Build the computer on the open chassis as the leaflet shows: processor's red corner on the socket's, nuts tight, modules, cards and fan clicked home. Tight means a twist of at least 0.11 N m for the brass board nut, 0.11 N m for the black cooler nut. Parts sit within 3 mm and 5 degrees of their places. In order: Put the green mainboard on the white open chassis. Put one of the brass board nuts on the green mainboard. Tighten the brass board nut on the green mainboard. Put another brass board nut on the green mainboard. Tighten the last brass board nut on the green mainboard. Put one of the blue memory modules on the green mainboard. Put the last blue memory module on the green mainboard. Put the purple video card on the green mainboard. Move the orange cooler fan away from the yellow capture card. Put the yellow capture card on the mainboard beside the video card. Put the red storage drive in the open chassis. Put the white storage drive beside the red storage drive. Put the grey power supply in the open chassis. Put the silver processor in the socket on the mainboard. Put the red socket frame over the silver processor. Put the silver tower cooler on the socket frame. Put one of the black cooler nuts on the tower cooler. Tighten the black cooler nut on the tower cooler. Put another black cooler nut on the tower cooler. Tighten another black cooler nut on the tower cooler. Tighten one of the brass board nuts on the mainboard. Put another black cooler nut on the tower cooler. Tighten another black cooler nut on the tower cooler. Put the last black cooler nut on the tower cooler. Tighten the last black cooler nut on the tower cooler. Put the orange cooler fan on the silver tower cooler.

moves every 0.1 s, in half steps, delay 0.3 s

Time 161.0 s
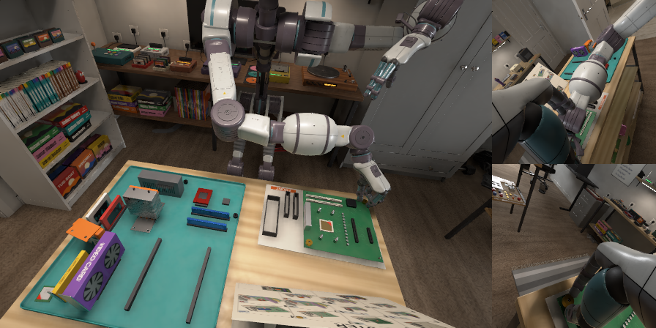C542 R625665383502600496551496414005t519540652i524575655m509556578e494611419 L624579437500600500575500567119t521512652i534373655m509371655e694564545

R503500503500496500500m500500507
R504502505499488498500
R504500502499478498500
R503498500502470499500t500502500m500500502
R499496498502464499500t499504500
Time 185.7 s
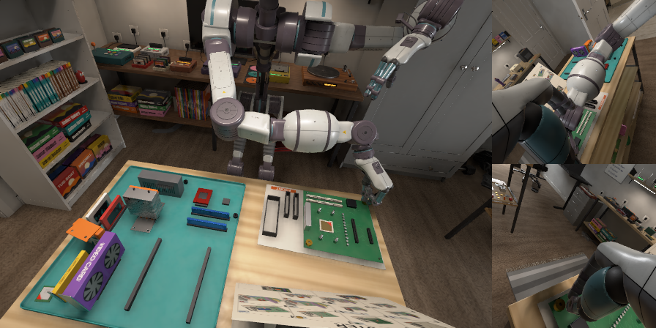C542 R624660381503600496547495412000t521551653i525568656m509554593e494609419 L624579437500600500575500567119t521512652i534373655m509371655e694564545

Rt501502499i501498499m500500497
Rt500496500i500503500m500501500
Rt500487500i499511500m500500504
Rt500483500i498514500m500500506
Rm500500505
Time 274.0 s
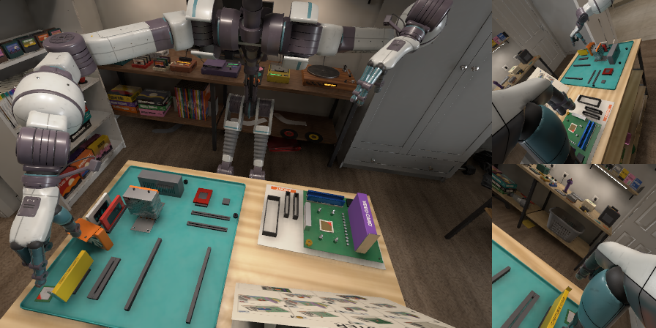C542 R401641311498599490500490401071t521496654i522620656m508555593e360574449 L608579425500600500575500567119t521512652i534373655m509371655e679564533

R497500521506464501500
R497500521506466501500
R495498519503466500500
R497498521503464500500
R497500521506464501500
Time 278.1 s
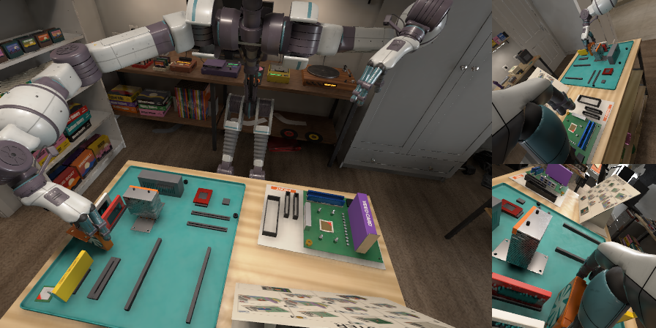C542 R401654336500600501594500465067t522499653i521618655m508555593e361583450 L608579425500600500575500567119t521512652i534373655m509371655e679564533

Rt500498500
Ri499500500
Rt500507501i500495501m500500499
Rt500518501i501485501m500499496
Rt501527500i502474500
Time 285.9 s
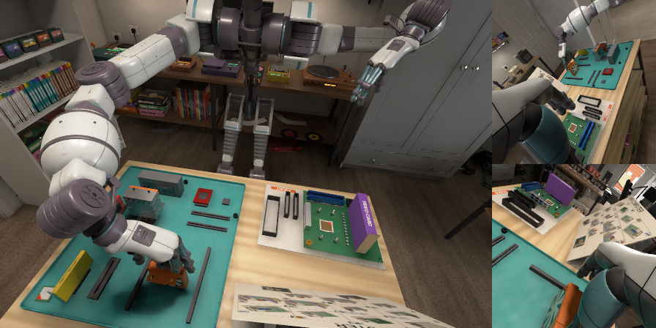C542 R463646309500600500599500488074t521494653i521623655m509555593e400583413 L608579425500600500575500567119t521512652i534373655m509371655e679564533

R484474500500512500500t500493498i500506498
R469472500497522500500
R456476500497530500500
R450482500497536500500
R450488500496538498500
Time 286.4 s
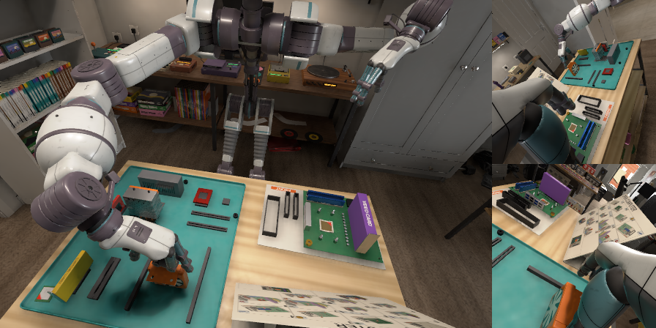C542 R461643309499600500598501481082t521488652i521627653m509555593e398581414 L609579425500600500575500567119t521512652i534373655m509371655e679564533

R449494501496538498500
R448496500496536498500e450488540
R449498498496536498500e454484536
R450498500496538498500
R450500503497538497500
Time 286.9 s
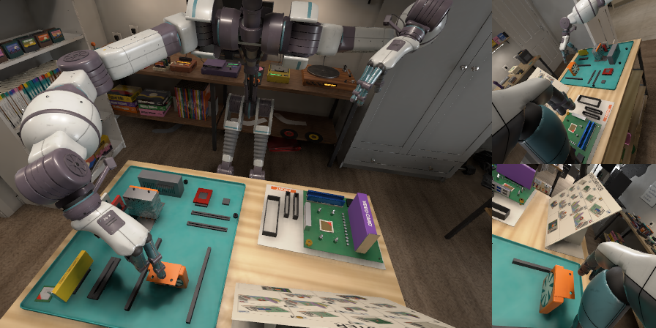C542 R447639309499600498586499449085t521486651i521629653m509555593e384579424 L608579425500600500575500567119t521512652i534373655m509371655e679564533

R448498500496538498500
R448502500497538500500
R450500500496536498500
R450500500496536498500e473482527
R450502500496538498500e476482525
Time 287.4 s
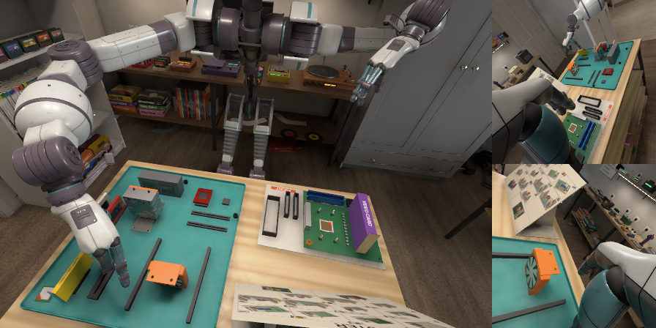C542 R433639309499600495563497422085t521486651i521629653m509555593e373575433 L608579425500600500575500567119t521512652i534373655m509371655e679564533

R450500500496538498500e480486522
R449502501496538498500
R448504500496538498500
R449508498497538497500
R449510498497538497500
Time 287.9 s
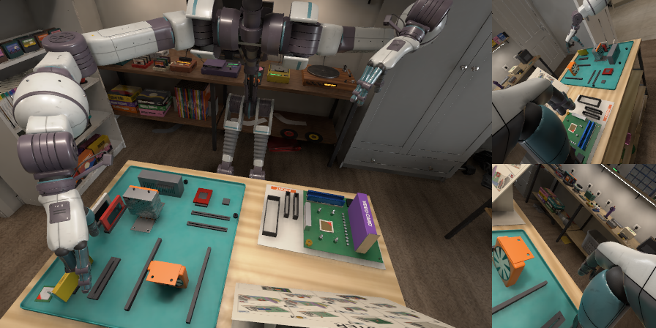C542 R418639309499600492528493404085t521486651i521629653m509555593e365571442 L608579425500600500575500567119t521512652i534373655m509371655e679564533

R452514499496536498500
R456522500497532500500
R464530501497528500500e498510504
R476532499499518498500
R487528500500508500500
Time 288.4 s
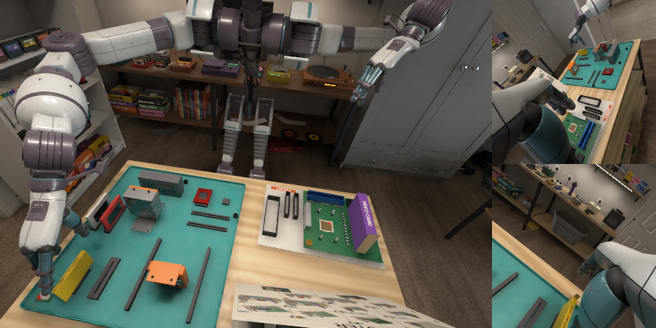C542 R405643308499599490495490401085t521486651i521629653m509555593e362574446 L608579425500600500575500567119t521512652i534373655m509371655e679564533

R496518501
R500506500498502501500
hold
hold
hold
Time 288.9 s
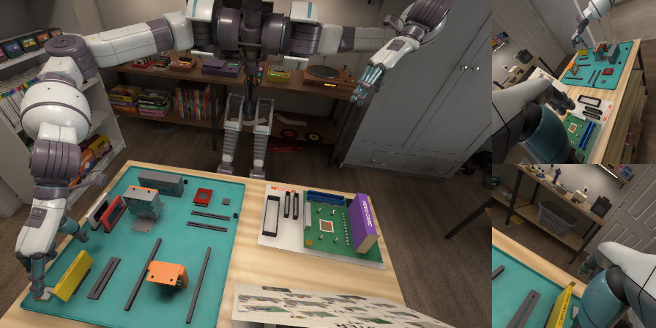C542 R401648308499599489486489402085t521486651i521629653m509555593e362576446 L608579425500600500575500567119t521512652i534373655m509371655e679564533

hold
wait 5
R500512497
R498524494
R498532494
R499532496500500500500
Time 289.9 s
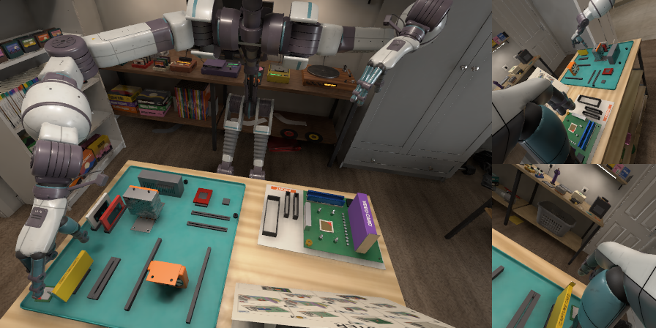C542 R401648308498599489485489402085t521486651i521629653m509555593e362576446 L608579425500600500575500567119t521512652i534373655m509371655e679564533

R502528499
R500520500
R500508500
hold
hold
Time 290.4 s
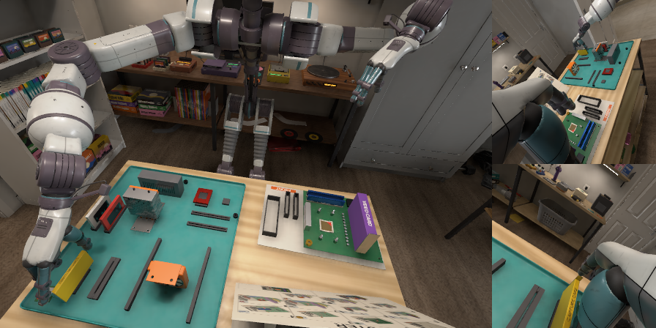C542 R401656307498599489485489402085t521486651i521629653m509555593e364580444 L608579425500600500575500567119t521512652i534373655m509371655e679564533

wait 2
Rt500509502i500490502
Rt500511502i500489502
Ri500490501
Rt500507502i500494502
Rt501518503i501483503m500500497
Rt501530503i502471503m500499496
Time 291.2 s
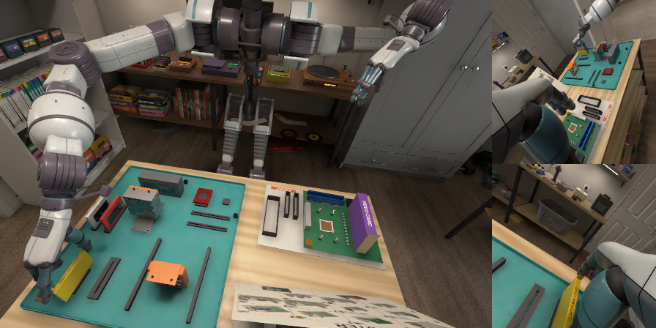C542 R401657307498599489485489402077t521492653i521623654m509555593e364580444 L608579425500600500575500567119t521512652i534373655m509371655e679564533

R500494500t501534502i502466502
R500484500t501534502m500500496e497486500
R500476500t501535502m500500496
R501476502t501534502m500500496
R500484503m500500496
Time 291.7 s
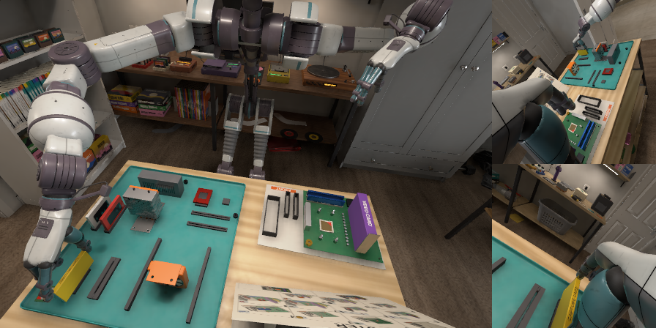C542 R401657307498599489485489402074t521492653i522620655m509554589e364580444 L608579425500600500575500567119t521512652i534373655m509371655e679564533

hold
Rm500500496
hold
Rm500501497
R502490499
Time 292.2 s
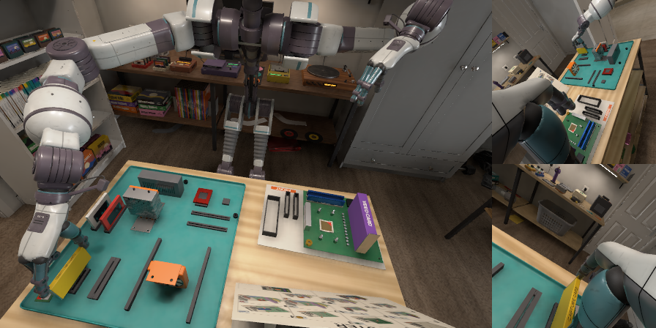C542 R401652308498599489485489402074t522492653i522620655m509554583e363577445 L608579425500600500575500567119t521512652i534373655m509371655e679564533

R502476499
R500456500
R498436501
R498424501e493464504
R500426500e496464501
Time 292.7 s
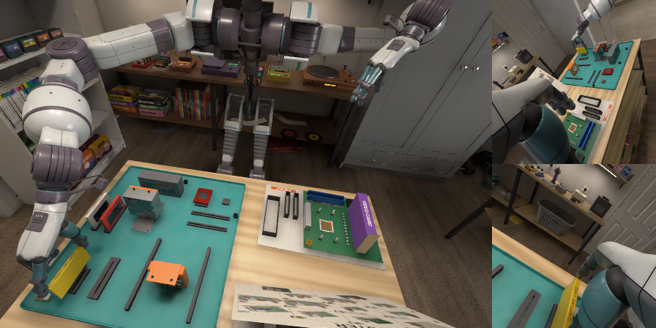C542 R401650307498599489485489402075t522492653i522620655m509555580e363577445 L608579425500600500575500567119t521512652i534373655m509371655e679564533

R502442499e497474500
R500462500e499484498
R500480500
hold
R500498500
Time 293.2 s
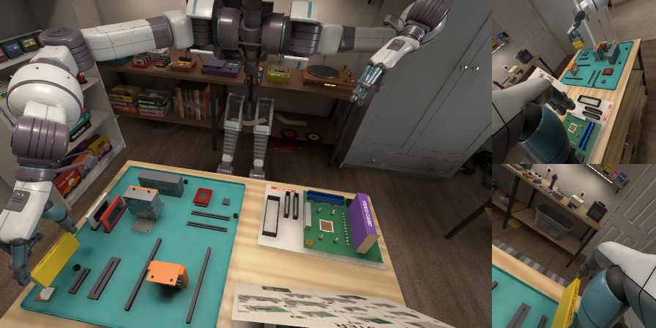C542 R401632307498599489485488402075t522492653i521620655m509555580e362569446 L608579425500600500575500567119t521512652i534373655m509371655e679564533

hold
hold
hold
hold
B500504509
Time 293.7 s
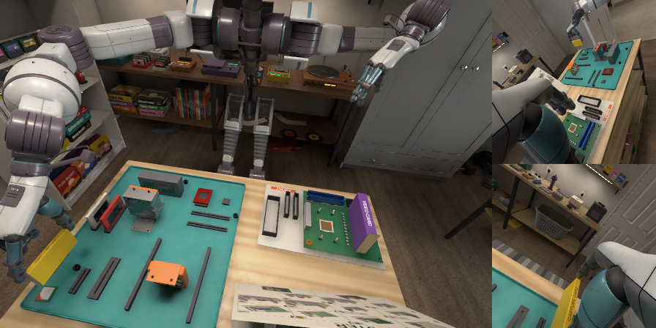C542 R401629307498599489485489402075t522492653i521620655m509555580e361568446 L608579425500600500575500567119t521512652i534373655m509371655e679564533

B500512524
B500521540
B500526549
B500525548
B500520539
B500511522
